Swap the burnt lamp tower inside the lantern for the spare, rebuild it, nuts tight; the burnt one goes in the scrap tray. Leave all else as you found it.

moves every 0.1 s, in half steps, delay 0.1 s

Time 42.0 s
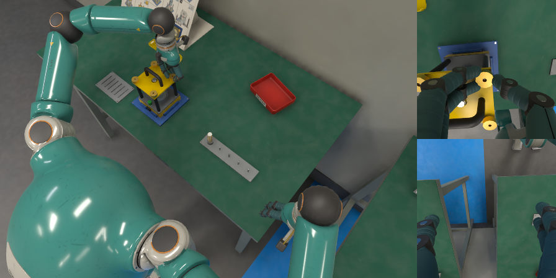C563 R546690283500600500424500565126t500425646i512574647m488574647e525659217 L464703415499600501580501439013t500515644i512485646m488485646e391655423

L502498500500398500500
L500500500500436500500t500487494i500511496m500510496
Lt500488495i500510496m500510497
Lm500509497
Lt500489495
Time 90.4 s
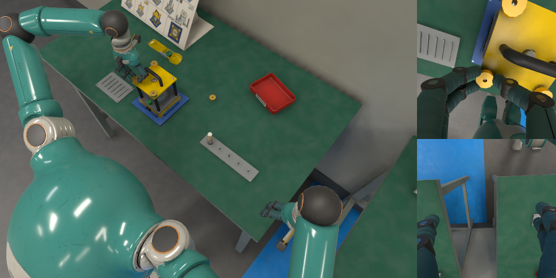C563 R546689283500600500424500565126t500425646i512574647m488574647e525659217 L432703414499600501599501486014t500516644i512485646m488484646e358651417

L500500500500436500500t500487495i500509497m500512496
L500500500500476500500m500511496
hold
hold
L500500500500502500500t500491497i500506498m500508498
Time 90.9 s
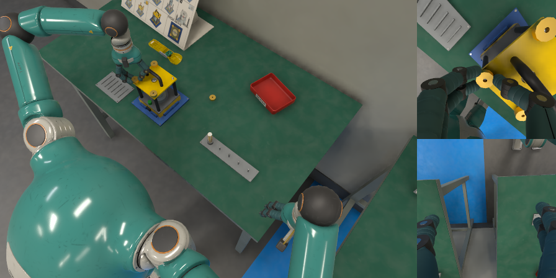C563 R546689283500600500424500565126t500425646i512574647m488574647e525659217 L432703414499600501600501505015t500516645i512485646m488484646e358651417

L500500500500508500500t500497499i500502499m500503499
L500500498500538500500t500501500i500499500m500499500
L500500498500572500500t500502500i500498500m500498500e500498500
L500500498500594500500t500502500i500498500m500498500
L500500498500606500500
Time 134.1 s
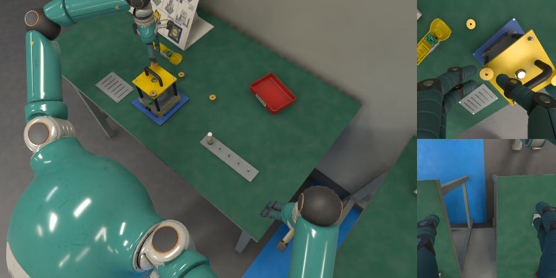C563 R546689283500600500424500565126t500425646i512574647m488574647e525658217 L447694431499600502508502400025t500522646i512479647m488479647e375652422

L496528497
L498520500
hold
hold
L500500500
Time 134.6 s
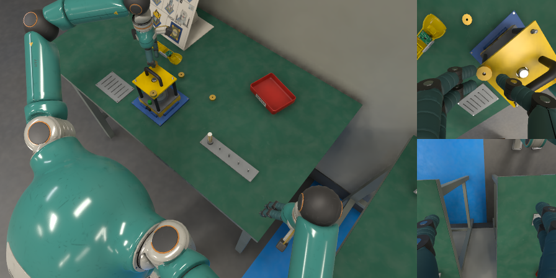C563 R546689283500600500424500565126t500425646i512574647m488574647e525658217 L446698430499600502507502400025t500522646i512479647m488479647e374653422

L500502500
L500506502
L497508504
L498510502
L500512500
L502512500
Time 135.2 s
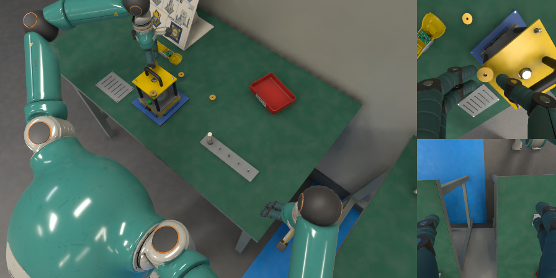C563 R546689283500600500424500565126t500425646i512574647m488574647e525658217 L446701431499600502507502400025t500522646i512479647m488479647e373654422

L500510500
L500510500
L500510500
L500506500
hold
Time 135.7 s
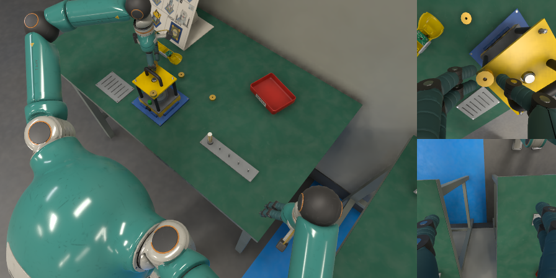C563 R546689283500600500424500565126t500425646i512574647m488574647e525658217 L446703431499600502507502400025t500522646i512479647m488479647e373655423

hold
Lt500495500i500505500m500505500
hold
Lt500495500i500505500m500505500
L500500500500492500500t500499500i500506500m500505500
L500502500500460500500t500493497i500505498m500505498
L502502500500424500500t500486494i500510496m500511496e501490496
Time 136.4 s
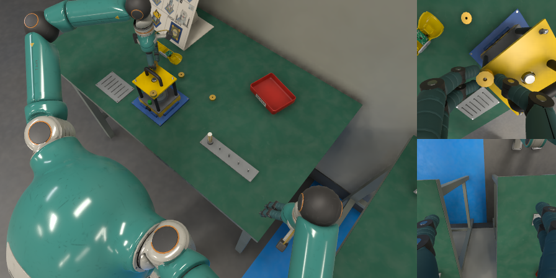C563 R546689283500600500424500565126t500425646i512574647m488574647e525658217 L446703431499600502513502401018t500518646i512484647m488483647e373655423

L502500500500402500500t500480491i500513494m500515493
L502498500498392500500
L502498500498390500500i500512495m500515494
L502498500500392500500t500482492e501490496
L500498500500392500500
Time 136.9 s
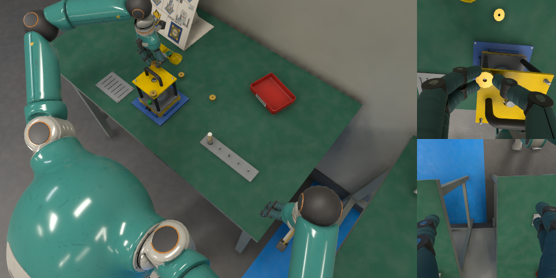C563 R546689283500600500424500565126t500425646i512574647m488574647e525659217 L447703431499600501588502453013t500516645i512486646m488485646e373652422

L500498502500390500500e499490496
L500498502500390500500
L500498502500398500500
L500498500498436500500
L500498500498478500500
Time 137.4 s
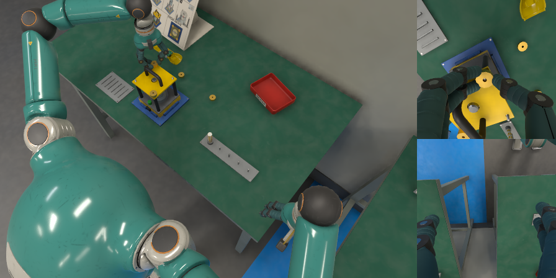C563 R546689283500600500424500565126t500425646i512574647m488574647e525659217 L447703431499600500588501548013t500516645i512486646m488485646e373651421

L500500500500496500500
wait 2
Lt500486495i500509497m500511496
Lt500495498i500503499m500504499
L500498500500502500500t500501500i500499500m500499500
L500500500500508500500t500502500i500498500m500498500e500494498
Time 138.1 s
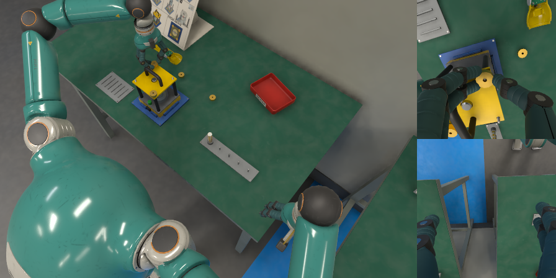C563 R546689283500600500424500565126t500425646i512574647m488574647e525658217 L447703431499600500587501550014t500516645i512485646m488484647e373651421

L502500498500540500500t500503500i500497500m500497500e500496498
L500500498500576500500
L500500498502598500500i500498500
L500500500502606498500e500504502
L500500498500610500500
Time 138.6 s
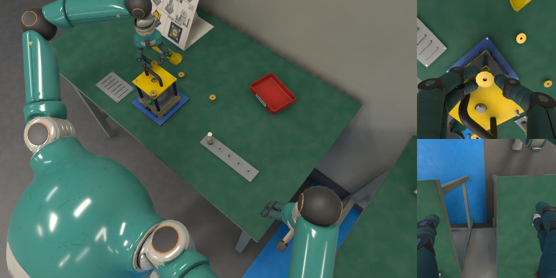C563 R546689283500600500424500565126t500425646i512574647m488574647e525659217 L447703431499600501600501492021t500520645i512481646m488481647e373652422

L498500498500610500500t500501500
L498502500500610500500
L498500500500608500500i500499500m500499500e498506502
L498500498500610500500t500501500
L498498498502602500500
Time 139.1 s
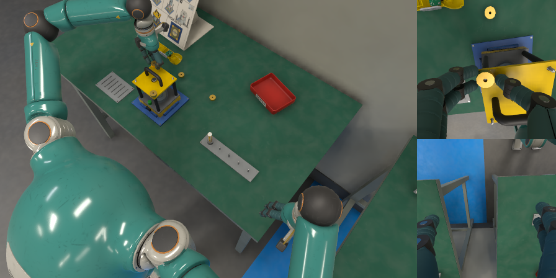C563 R546690283500600500424500565126t500425646i512574647m488574647e525659217 L446703431499600501534501406023t500521645i512480646m488480647e373654422

L498500500500564500500
hold
L500500502500502500500
hold
L500500500t500496500i500504500m500504500
Lt500493498i500505499m500506498
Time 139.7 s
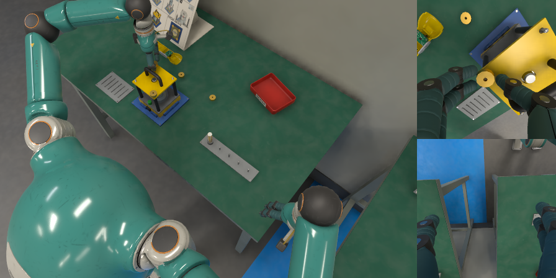C563 R546689283500600500424500565126t500425646i512574647m488574647e525659217 L446703431499600501507502400024t500521645i512480646m488480647e373655423

Lt500497500i500503500m500504500
Lt500493497i500506498m500506498
L500500500500492500500t500485494i500512496m500511496
L502500500500458500500t500480491i500516494m500515494e501488496
L502498500500422500500t500482492i500514494m500513495
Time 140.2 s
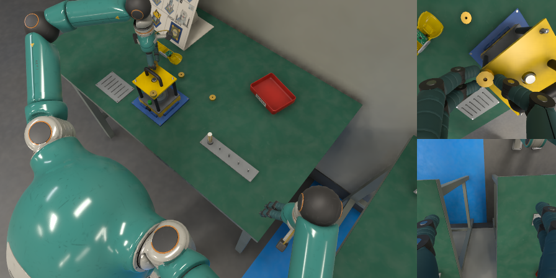C563 R546689283500600500424500565126t500425646i512574647m488574647e525659217 L446703431498600501520502402014t500516644i512484646m488485646e373654423

L502498500500402500500i500514495
L502498500500394500500t500485493i500512495m500511496
L502498502500392500500t500486494i500511496m500510496
L502498502500390500500m500510497e501486494
L502498502500390500500t500487495m500509497
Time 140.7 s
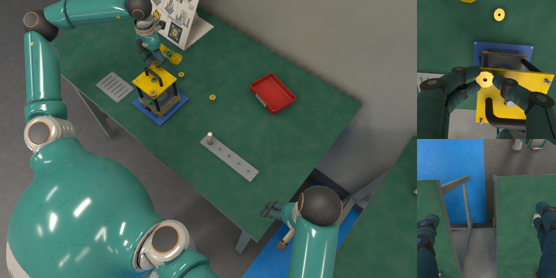C563 R546690283500600500424500565126t500425646i512574647m488574647e525658217 L447703431498600501593502463014t500516644i512484646m488485646e373652422

L502498502500392500500i500510497
L500500502498392500500t500488495
L500500502500398500500t500489496m500509497
L500500502500436500500i500509497m500508497
Lt500490496
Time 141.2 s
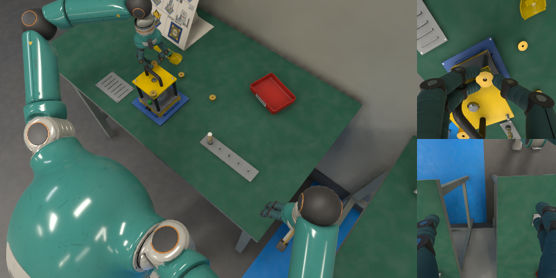C563 R546689283500600500424500565126t500425646i512574647m488574647e525658217 L447703431499600501588501548014t500516645i512484646m488485646e373651421

L500500500500496500500t500491497i500508497m500507498
hold
Lt500492497m500506498
Lt500494498i500506498m500505498
Lt500498499i500502499m500502499
L500500500500508500500t500501500i500499500m500499500e498494498
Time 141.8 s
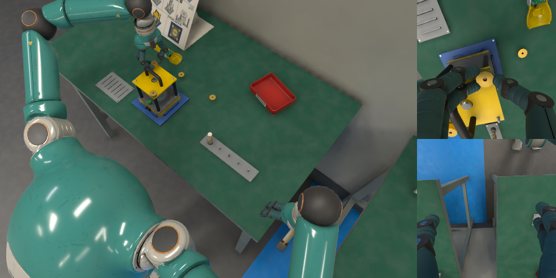C563 R546689283500600500424500565126t500425646i512574647m488574647e525658217 L447703431499600501587501550016t500517645i512483646m488485646e373651421

L500500500500542500500t500502500i500498500m500498500e500496498
L500500500500576500500t500503500i500497500m500497500
L500500498500596500500i500498500
L500500498500606498500t500501500
L500500498500610498500e498504502
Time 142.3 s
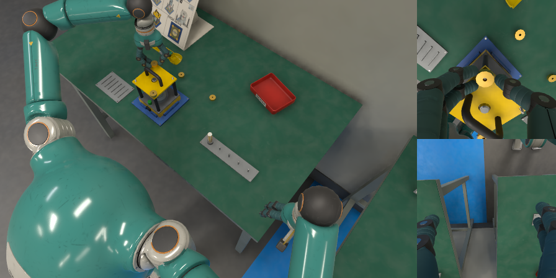C563 R546689283500600500424500565126t500425646i512574647m488574647e525659217 L447703431499600501596501472022t500520645i512480647m488481646e373652422

L498500498502610500500m500499500
L498500498502610500500t500501500
L498500500500610500500m500498500
L498500500500610500500e498506502
L498500500500602500500i500499500
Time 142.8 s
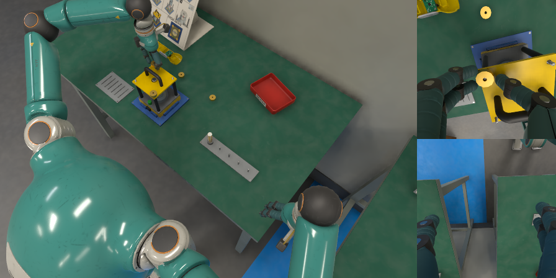C563 R546690283500600500424500565126t500425646i512574647m488574647e525658217 L446703431499600501535502406023t500521645i512480647m488480646e373654423

L500500500500566500500
Lt500501500
L500500500
L500500500500500500500
hold
L500500500t500497500i500504500m500503500
Lt500496500i500505500m500504500
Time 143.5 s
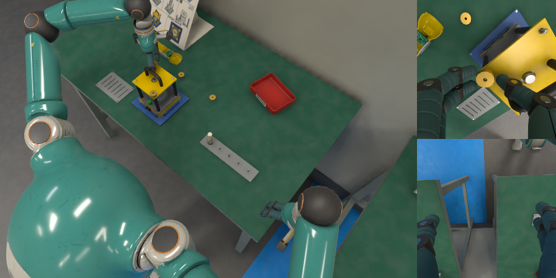C563 R546689283500600500424500565126t500425646i512574647m488574647e525659217 L446703431499600501507502400024t500521645i512480647m488480646e373655423

Li500504500m500504500
L500498500500498500500t500494498i500505498m500505499
L500498500500492500500t500484493i500513495m500513495
L500500500500460500500t500476488i500519492m500519492
L502500500500424500500t500479490i500516493m500516493e501490496
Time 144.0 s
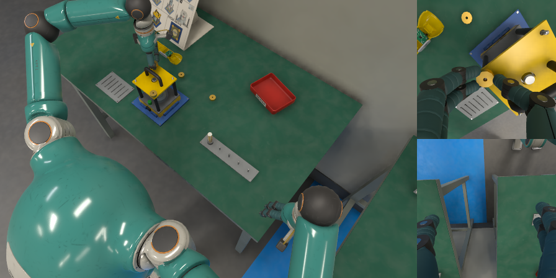C563 R546689283500600500424500565126t500425646i512574647m488574647e525659217 L446703431499600501527502404013t500516644i512486645m488485645e373655423

L502498500500402500500t500480491i500515494m500514494
L502498500500392500500t500482492i500513495m500513495
L502498500500390500500t500483493m500512496
L502498502500390500500t500484493i500512495e501488496
L502498502498390500500t500485494i500512496m500511496
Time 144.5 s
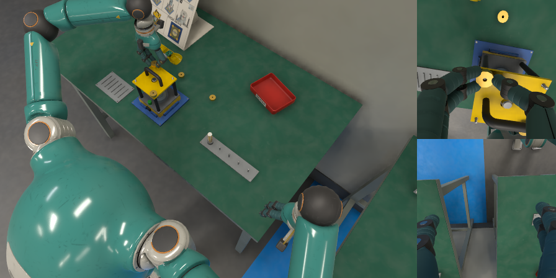C563 R546689283500600500424500565126t500425646i512574647m488574647e525658217 L447703431498600501593502463013t500516644i512486646m488485646e373652422

L500498502500390500500t500486494i500511496
L500498502500390500500m500510496e499492496
L500500502500398500500t500487495i500510497m500509497
L500500500500436500500t500488496i500509497
L500500500t500489496
